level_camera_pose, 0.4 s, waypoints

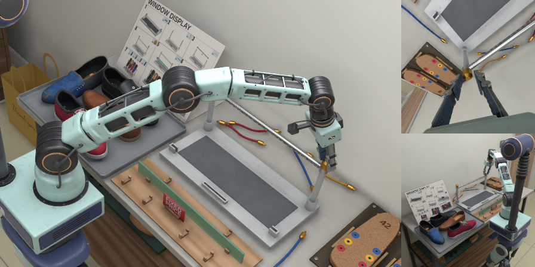R 481 1141 1148, 33 94 11, -32 0 95, 36. Base. Camera 1380, 7 68 73, 100 -10 0
R620785537533594511468500595036 B500500500

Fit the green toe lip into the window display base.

R620784537533594511468500595041
